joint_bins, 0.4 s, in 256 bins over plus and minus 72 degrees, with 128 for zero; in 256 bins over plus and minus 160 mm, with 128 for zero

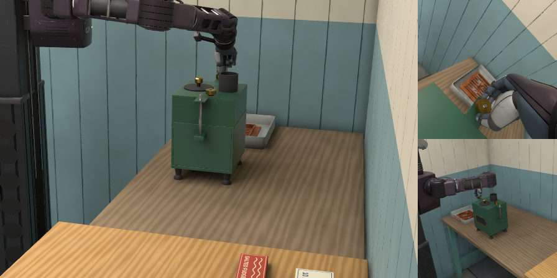R joints 88 29 -98 83 113 -50 -41, 527 0 268, 1 0 -100, 9 100 0, 22, tips 12 21 104, 20 56 105, 5 56 105, -8 34 50, -18 33 45. Torso joints 713. Base. Camera 513 -1968 683, -1 95 -30, 100 2 3

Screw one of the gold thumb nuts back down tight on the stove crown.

143 130 107 154 66 144 244 21 129 134 125 127 124 127 128 125 126 128 129 127 128 129 127 125 128 128 128
